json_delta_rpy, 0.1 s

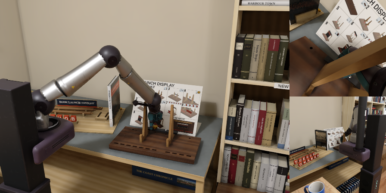R 558 -317 73, -2 5 -100, 97 23 0, 19, tips 16 23 125, 15 69 125, 6 44 74, -10 41 66, -21 39 59. Base. Camera -788 -826 802, 86 35 -36, 38 -93 -1

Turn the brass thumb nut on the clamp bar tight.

{"arm": {"position": {"x": 3.1, "y": -10.1, "z": 0.1}, "grip": 0.17, "thumb": {"thumb_x": -2.6, "thumb_y": -2.9, "thumb_z": 1.0}}, "base": {"forward": 0.1, "left": 0.4, "turn_left": 0.1}}
